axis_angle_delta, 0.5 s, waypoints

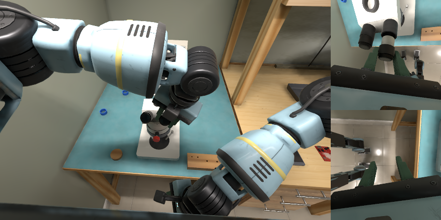R 242 0 87, 8 41 -91, 97 19 17, 46. L 425 20 292, 18 32 -93, -34 -87 -37, 34. Base. Head 3 47. Camera 134 4 648, 68 3 -73, 5 -100 0

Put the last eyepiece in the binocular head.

right position: 0.0 0.0 0.0; rotation: -0.04 0.73 0.68 0.9
left position: 1.4 -0.1 -1.2; rotation: -0.57 -0.19 -0.80 0.8; gripper: 2.6
base: 0.0 0.0 0.0
